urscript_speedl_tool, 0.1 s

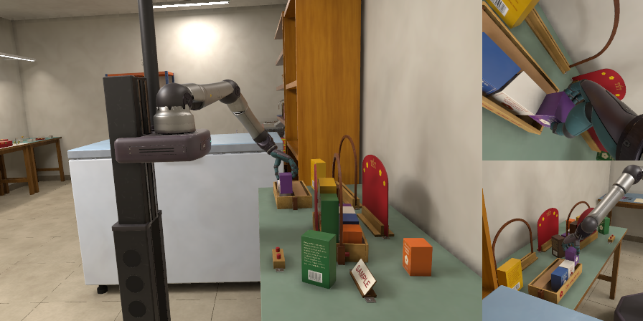R 196 377 1644, -1 94 -35, 100 0 -3, 53, tips 16 13 124, 20 81 125, 4 81 125, -12 81 122, -27 77 109. Base. Camera 523, -1 17 99, 100 5 0

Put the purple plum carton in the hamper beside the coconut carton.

speedl(in_tool([0.017, 0.001, 0.048, 0.00, 0.00, 0.00]), a=5)
rq_move(153)
set_thumb([0.000, 0.000, 0.000])
set_index([0.000, 0.000, 0.000])
set_middle([0.000, 0.000, 0.000])
set_ring([0.000, 0.000, 0.000])
set_little([0.000, 0.000, 0.000])
set_base([0.000, 0.000, 0.00])
